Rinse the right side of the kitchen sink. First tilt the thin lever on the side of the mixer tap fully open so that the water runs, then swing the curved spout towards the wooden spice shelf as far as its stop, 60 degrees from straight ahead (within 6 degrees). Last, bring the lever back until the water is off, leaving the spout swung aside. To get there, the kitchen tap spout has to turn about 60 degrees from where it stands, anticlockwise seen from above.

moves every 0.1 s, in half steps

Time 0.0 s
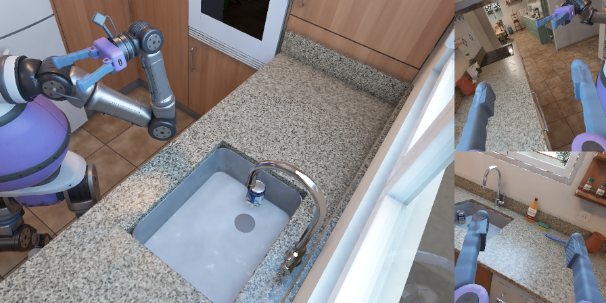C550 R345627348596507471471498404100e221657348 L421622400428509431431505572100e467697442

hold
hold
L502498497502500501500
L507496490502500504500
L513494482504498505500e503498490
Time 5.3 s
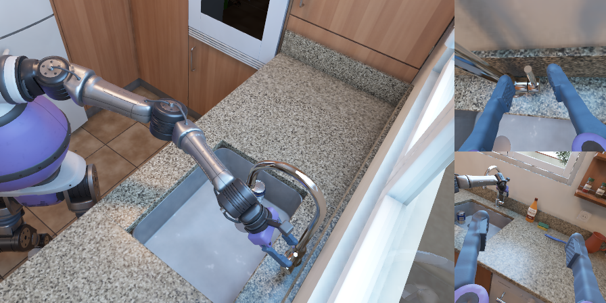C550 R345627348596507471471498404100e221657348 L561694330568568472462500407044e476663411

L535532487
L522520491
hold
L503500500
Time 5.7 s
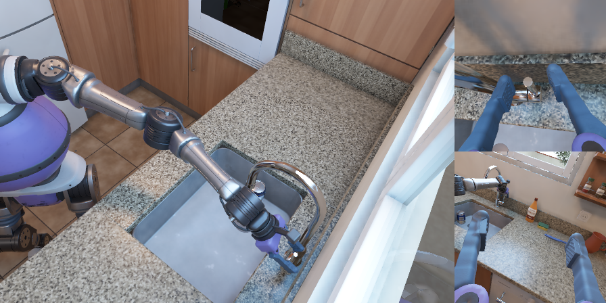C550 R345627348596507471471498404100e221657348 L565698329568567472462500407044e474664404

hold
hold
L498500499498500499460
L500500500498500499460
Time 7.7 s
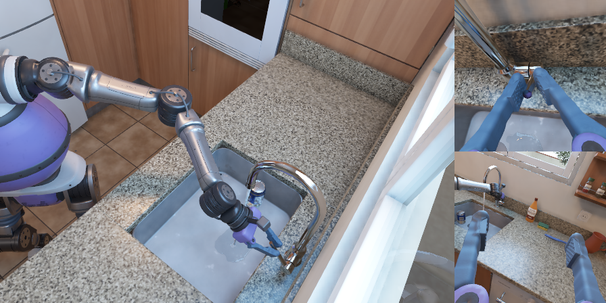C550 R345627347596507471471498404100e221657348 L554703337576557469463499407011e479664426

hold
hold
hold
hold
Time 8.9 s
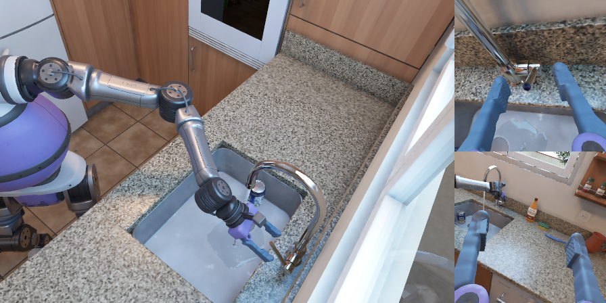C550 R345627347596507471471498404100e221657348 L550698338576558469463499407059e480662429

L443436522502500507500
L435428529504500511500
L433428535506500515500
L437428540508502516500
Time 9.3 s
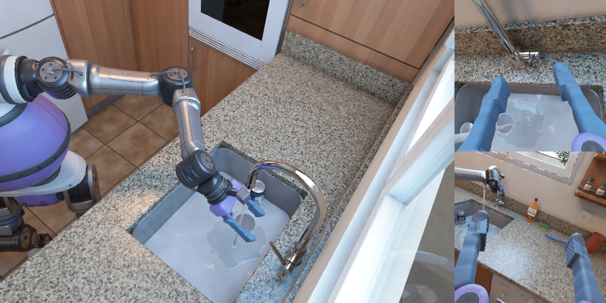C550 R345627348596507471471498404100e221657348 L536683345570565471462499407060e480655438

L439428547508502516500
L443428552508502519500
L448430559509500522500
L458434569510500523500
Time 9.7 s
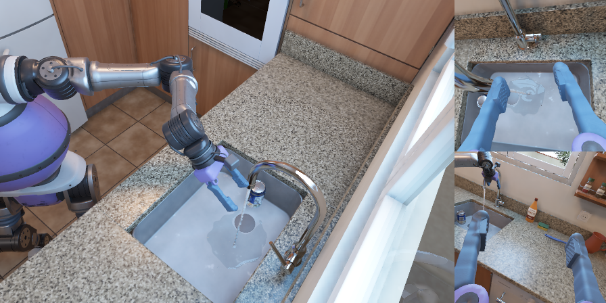C550 R345627348596507471471498404100e221657348 L524667357561575474461500408060e479650446

L473442575510502523500
L508464572510502520500
L542490560508502516500
L559514532504500511500
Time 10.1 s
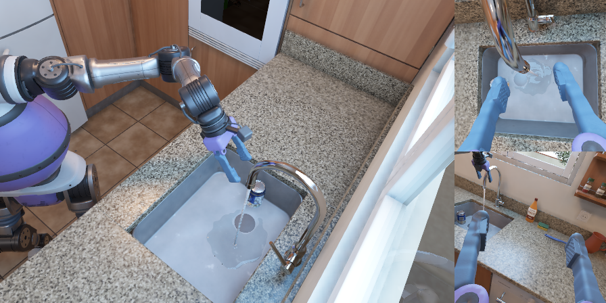C550 R344627348596507471471498404100e221657348 L528661371550584478460500408060e478646453

L559528505
L546530489
L531522489500500500500
L516510492
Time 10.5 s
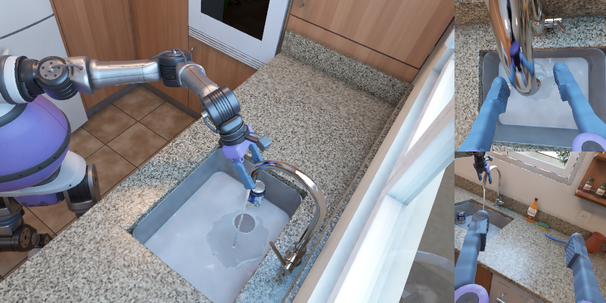C550 R345627348596507471471498404100e221657348 L536667369548585479460500408060e479648449

hold
L500500500
L500500500
L500500500500500500460
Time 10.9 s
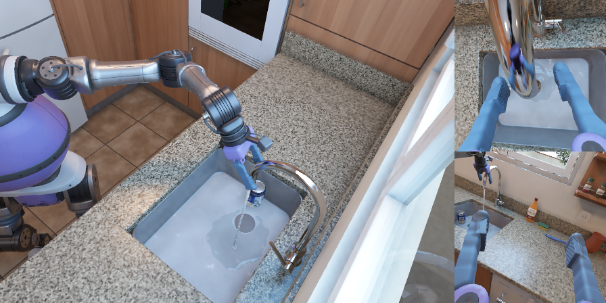C550 R345627348596507471471498404100e221657348 L537667369549585479460500408060e479648449

L500500500500500500460
L500500500500500500460
hold
L500500500500500500474
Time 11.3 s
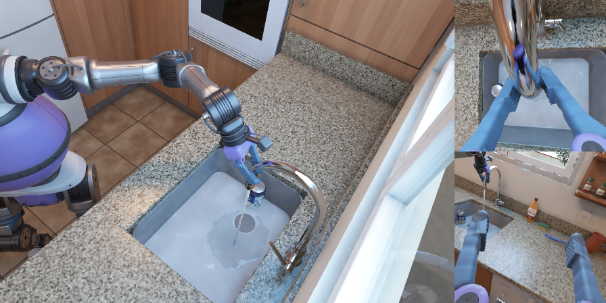C550 R345627348596507471471498404100e221657348 L537667369548585479460500408022e479648449

hold
L500500497
L490500483498494499500
L479500464498486496490
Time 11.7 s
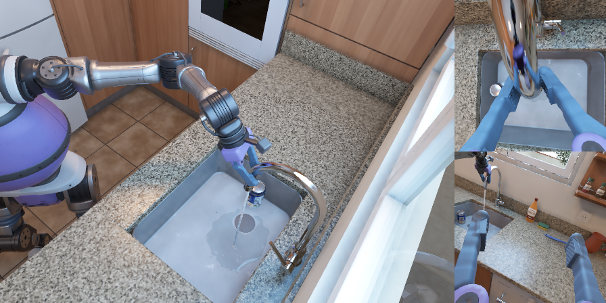C550 R345627348596507471471498404100e221657348 L535667367550584480464500407022e479648448

L473498447499480494500
L472500434499478494500
L477500427498476496500e503532410
L483500427498476496500
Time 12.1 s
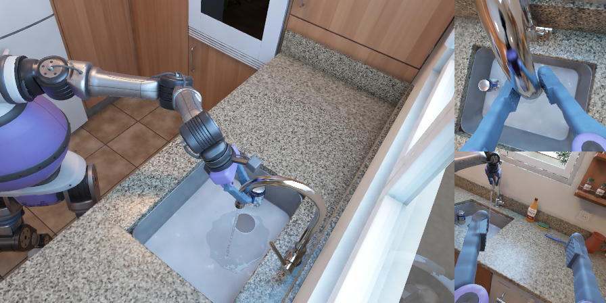C550 R344627348596507471471498404100e221657348 L530667353555583489480500402021e480655432

L488500426499476494500
L496500426499476494500
L501500426499476494500
L504500428499476494504e472480408
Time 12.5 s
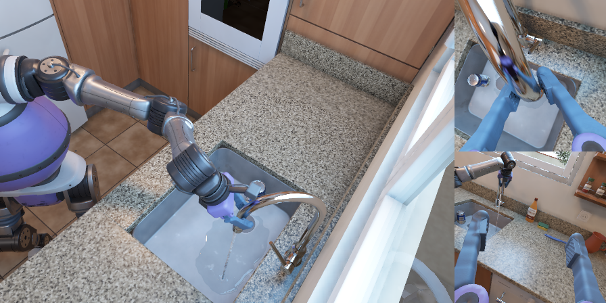C550 R345627348595507471471498404100e221657348 L530666337560580500499500400019e476658409

L506500432501480496504e469466419
Re500498500 L509500439501482496500e464464425
L506500452500486497500e466466439
L505500464498490499500e469472454
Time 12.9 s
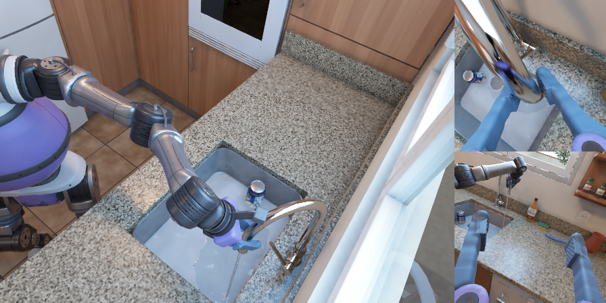C550 R345627348596507471471498404100e221657348 L533666326562578509513501401017e469650392

L502500471498496499500e477480467
L499500479498498499500e484486478
L498500483500498500500e485484481
L498500483
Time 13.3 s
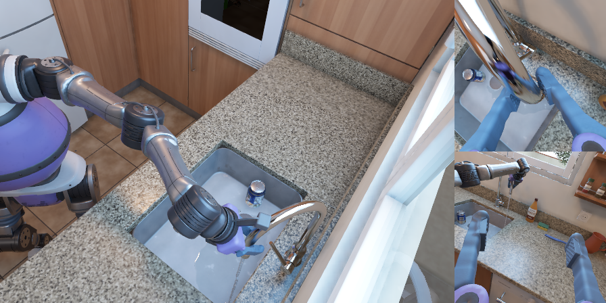C550 R344626348596507471471498404100e221657348 L534666324562577512517501401017e464646386

hold
L496500482497502500500
hold
hold
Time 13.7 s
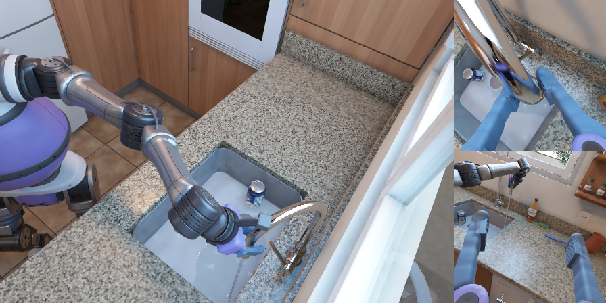C550 R345627348596507471471498404100e221657348 L534666324562578512517501402017e464645386

hold
L501502496500500500500
hold
L499502494
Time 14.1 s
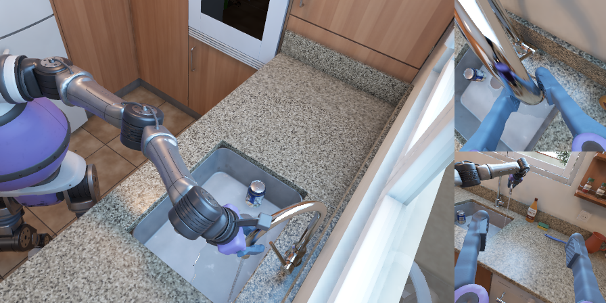C550 R344627348596507471471498404100e221657348 L534666325562577513518502402016e464645386

hold
hold
hold
hold
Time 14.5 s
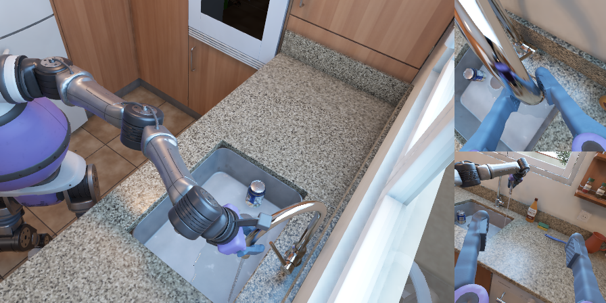C550 R344627348596507471471498404100e221657348 L534666325562577513518502402016e464645386

hold
hold
hold
hold
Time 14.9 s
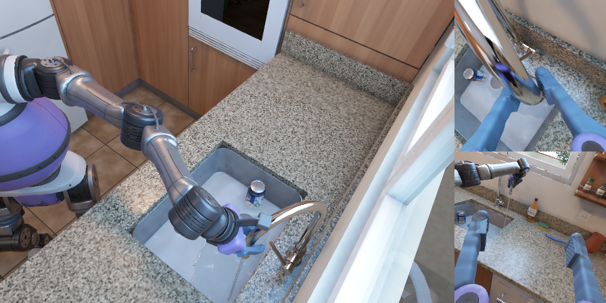C550 R345627348596507471471498404100e221657348 L534666325562577513518502402016e464645386

hold
hold
hold
hold
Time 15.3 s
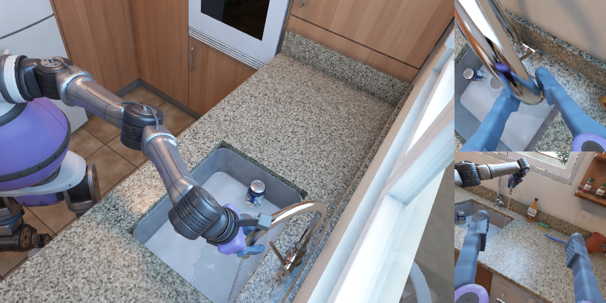C550 R345627348596507471471498404100e221657348 L534666325562577513518502402016e464645386

hold
hold
hold
hold
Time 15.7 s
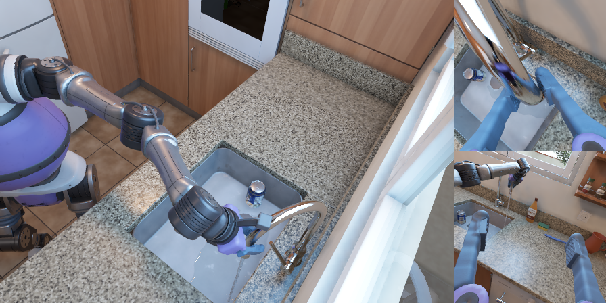C550 R345627348596507471471498404100e221657348 L534666325562577513518502402016e464645386

hold
hold
hold
hold
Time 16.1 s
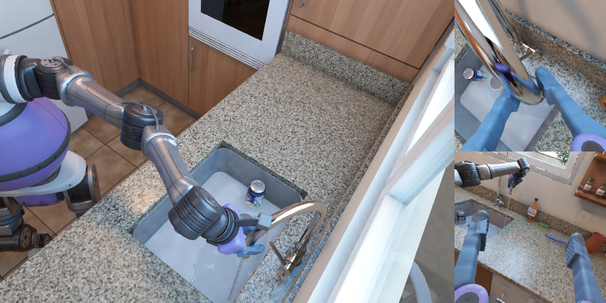C550 R345627348596507471471498404100e221657348 L534666325562577513518502402016e464645386

hold
hold
hold
hold
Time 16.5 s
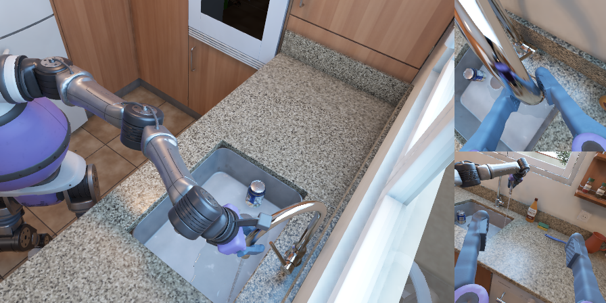C550 R345627348596507471471498404100e221657348 L534666325562577513518502402016e464645386

hold
hold
hold
hold
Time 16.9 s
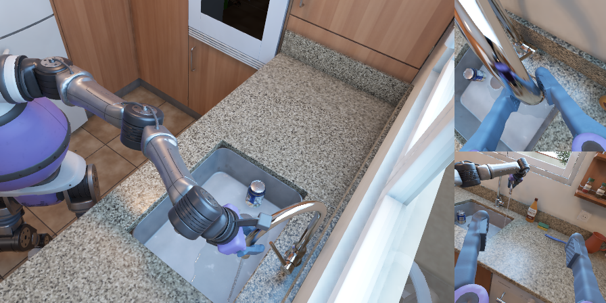C550 R345627348596507471471498404100e221657348 L534666325562577513518502402016e464645386

hold
hold
hold
hold
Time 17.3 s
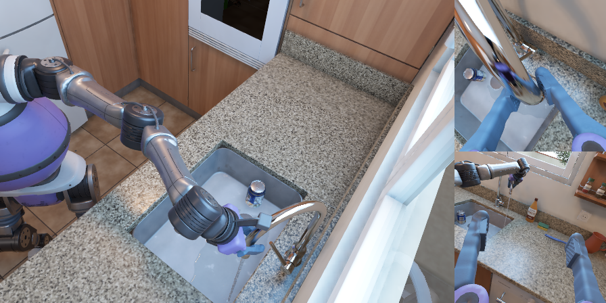C550 R345627348596507471471498404100e221657348 L534666325562577513518502402016e464645386

hold
hold
hold
hold
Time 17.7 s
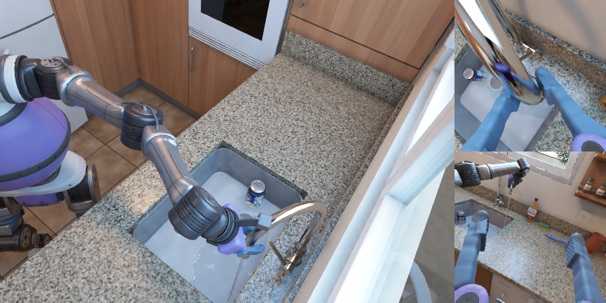C550 R345627348596507471471498404100e221657348 L534666325562577513518502402016e464645386

hold
hold
hold
hold
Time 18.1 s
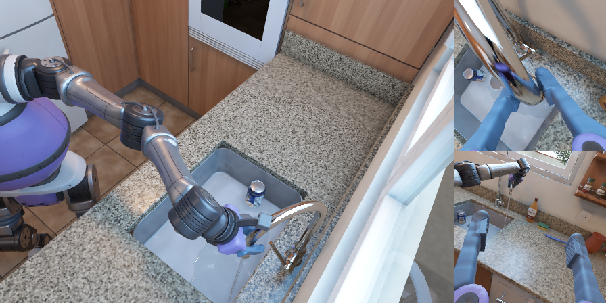C550 R345627348596507471471498404100e221657348 L534666325562577513518502402016e464645386

hold
hold
hold
hold
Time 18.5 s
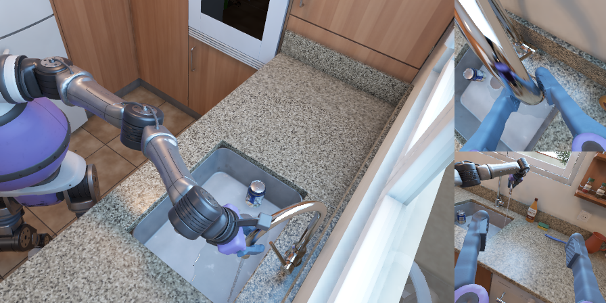C550 R345627348596507471471498404100e221657348 L534666325562577513518502402016e464645386

hold
hold
hold
hold
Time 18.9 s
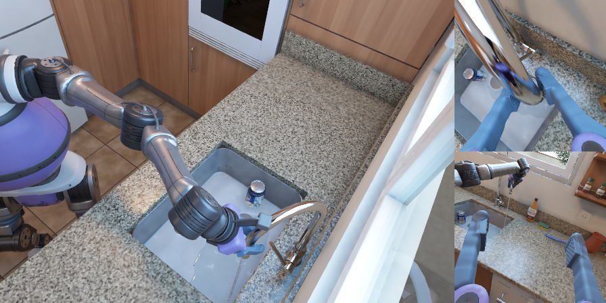C550 R345627348596507471471498404100e221657348 L534666325562577513518502402016e464645386

hold
hold
hold
hold
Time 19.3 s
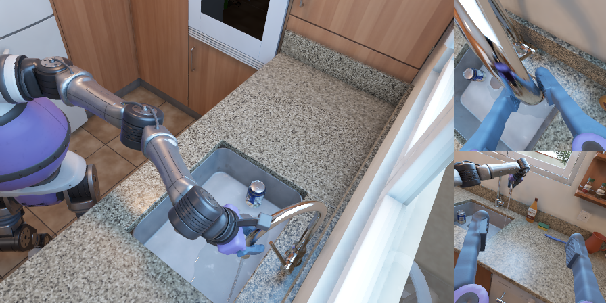C550 R345627348596507471471498404100e221657348 L534666325562577513518502402016e464645386

hold
hold
hold
hold
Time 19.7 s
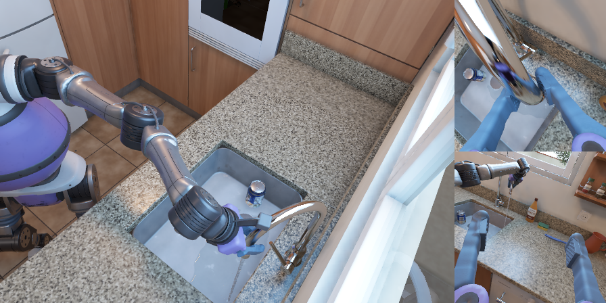C550 R345627348596507471471498404100e221657348 L534666325562577513518502402016e464645386

hold
hold
hold
hold
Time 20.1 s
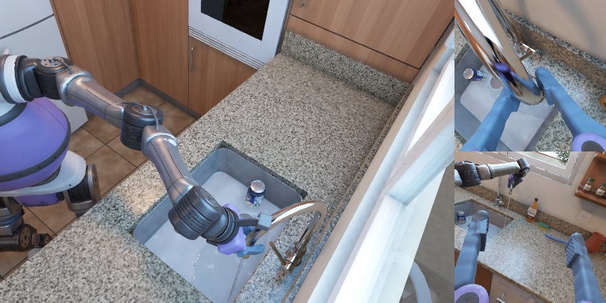C550 R345627348596507471471498404100e221657348 L534666325562577513518502402016e464645386

hold
hold
hold
hold
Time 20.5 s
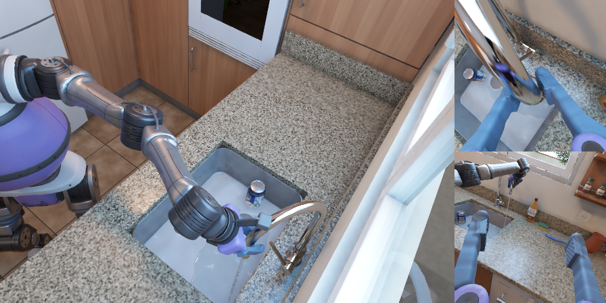C550 R345627348596507471471498404100e221657348 L534666325562577513518502402016e464645386

hold
hold
hold
hold
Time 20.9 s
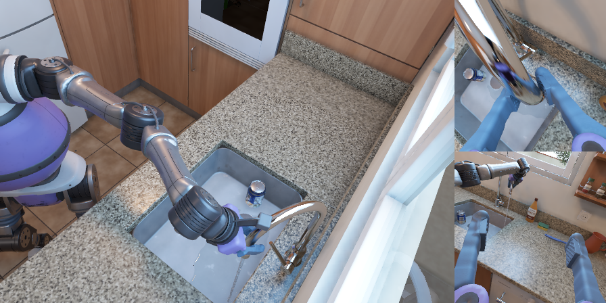C550 R345627348596507471471498404100e221657348 L534666325562577513518502402016e464645386

hold
hold
hold
L500502490500498500500
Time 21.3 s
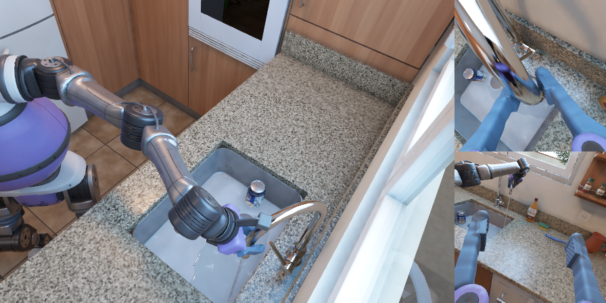C550 R344627348596507471471498404100e221657348 L534666325562577513518502402016e464645386

L502502487500496500500
L502502484500496500500
L502502481
L502502481497500500500
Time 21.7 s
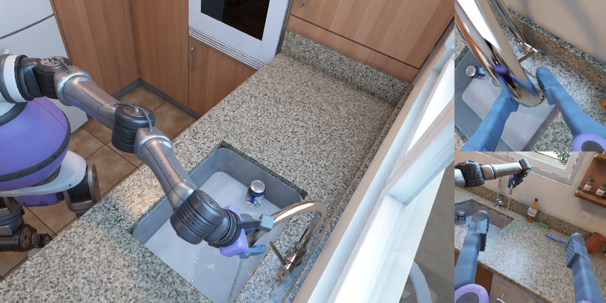C550 R344627348596507471471498404100e221657348 L535666325561577516522503402018e461643382

hold
hold
hold
hold
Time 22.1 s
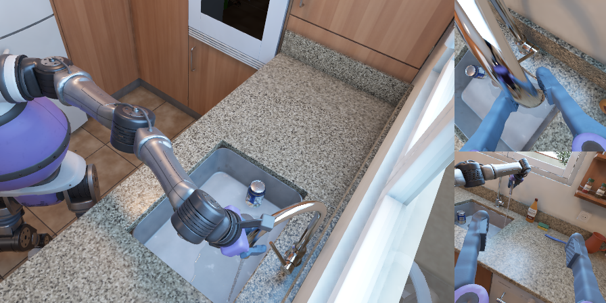C550 R344627348596507471471498404100e221657348 L535666325561578516522502403017e460643381

hold
hold
hold
hold
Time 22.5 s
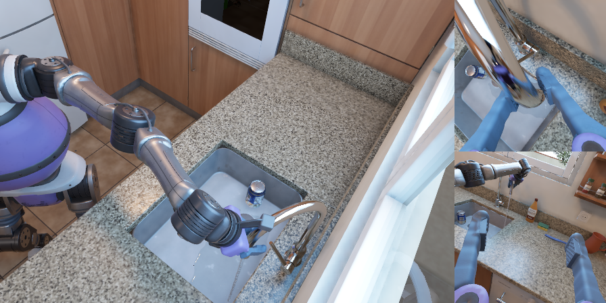C550 R344627348596507471471498404100e221657348 L535666325561578516522502403017e460643381

hold
hold
hold
hold
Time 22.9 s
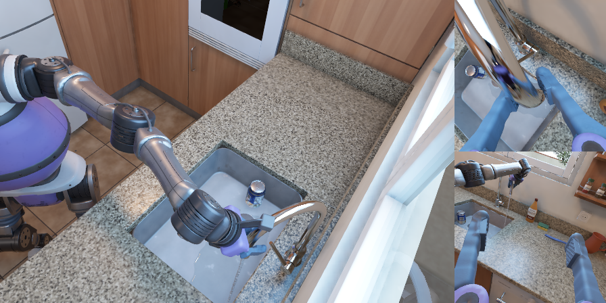C550 R344627348596507471471498404100e221657348 L535666325561578516522502403017e460643381

hold
hold
hold
hold
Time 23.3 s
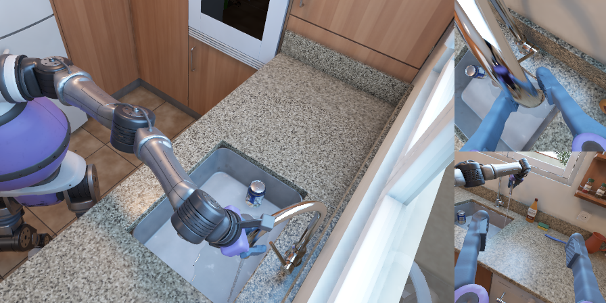C550 R344627348596507471471498404100e221657348 L535666325561578516522502403017e460643381

hold
hold
hold
hold
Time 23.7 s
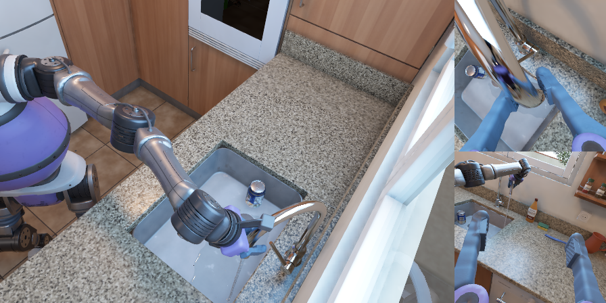C550 R344627348596507471471498404100e221657348 L535666325561578516522502403017e460643381

hold
hold
hold
hold
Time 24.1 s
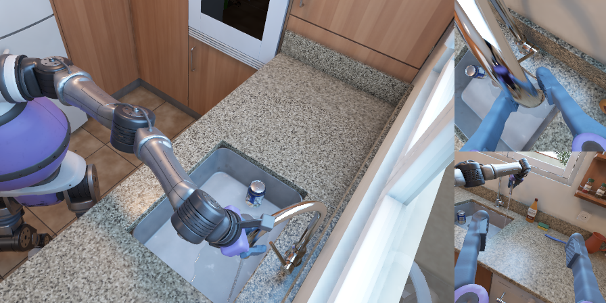C550 R344627348596507471471498404100e221657348 L535666325561578516522502403017e460643381

hold
hold
hold
hold
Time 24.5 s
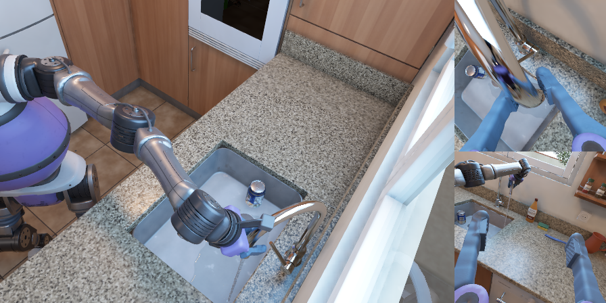C550 R344627348596507471471498404100e221657348 L535666325561578516522502403017e460643381

hold
hold
hold
hold
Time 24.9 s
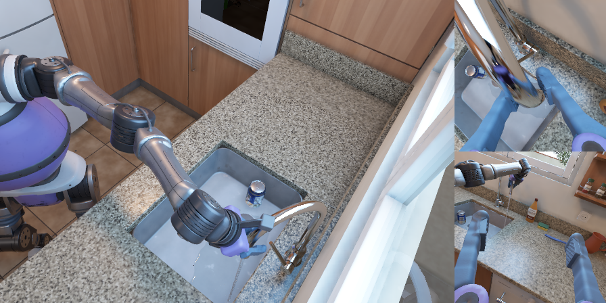C550 R344627348596507471471498404100e221657348 L535666325561578516522502403017e460643381

hold
hold
hold
hold
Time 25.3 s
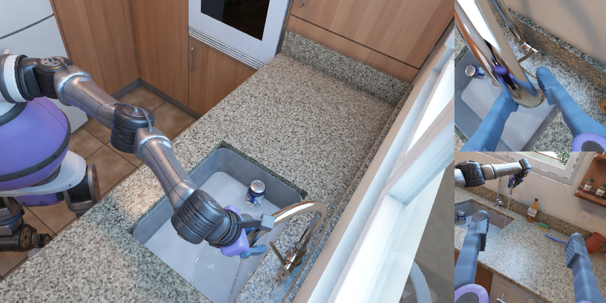C550 R344627348596507471471498404100e221657348 L535666325561578516522502403017e460643381

hold
L498502489500502500533
L496502492
L481498488
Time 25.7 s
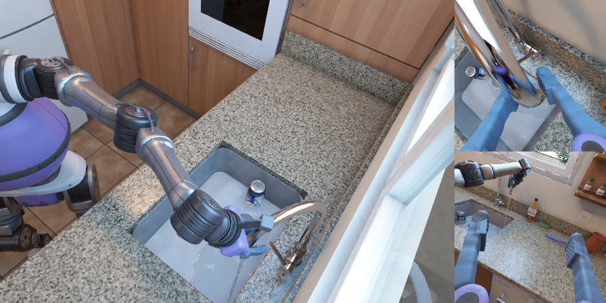C550 R345627348596507471471498404100e221657348 L534666324561577516521503402026e461644382

L462494487498504499500e520502520
L454494501498510496500
L452500514498516496500
L457508523498522493500
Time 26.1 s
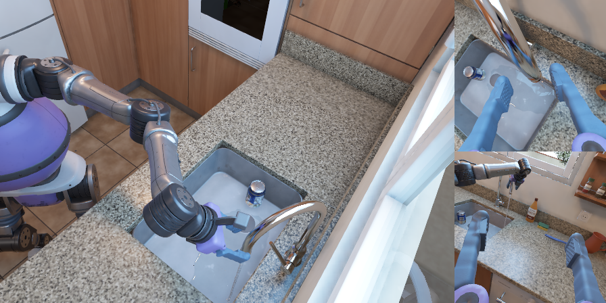C550 R345627348596507471471498404100e221657348 L524665324566575508512500401050e468647392

L467516533497528490500
L477524543497532490500
L489530547498532489500
L500536550498532489500
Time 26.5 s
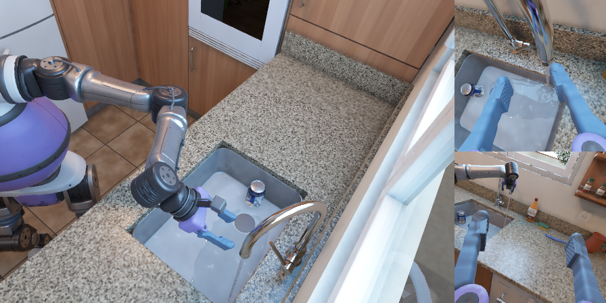C550 R345627348596507471471498404100e221657348 L520670333573568491489498401050e477652413

L507542550497534490500
L515546549496534489500
L524552548497532488500
L532560544498530489500
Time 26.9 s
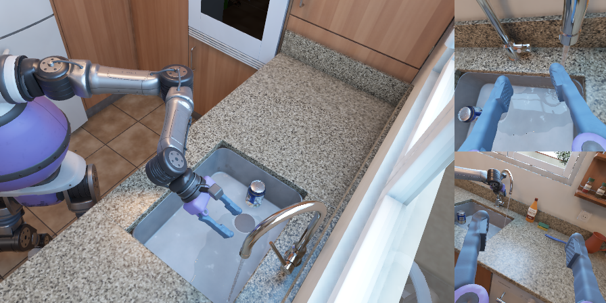C550 R344627348596507471471498404100e221657348 L524681344574561471464499407050e480653437

L541570539497530490500
L548574526498524493500
L550568510499516494500
L545558497498510496500
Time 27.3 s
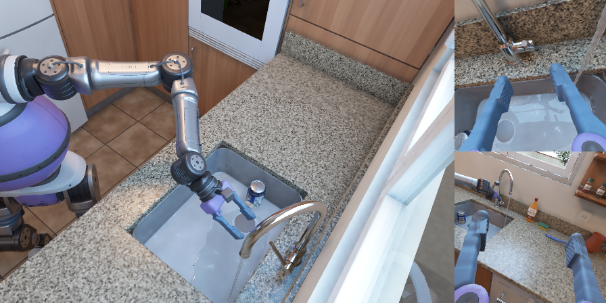C550 R345627348596507471471498404100e221657348 L534697348571556459450500413050e479651448

L538546489
L526528489
L510512493
hold
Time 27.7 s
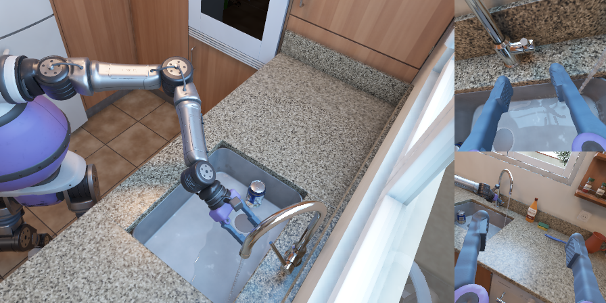C550 R345627348596507471471498404100e221657348 L539702346571556457449499414050e479653445

hold
hold
hold
hold
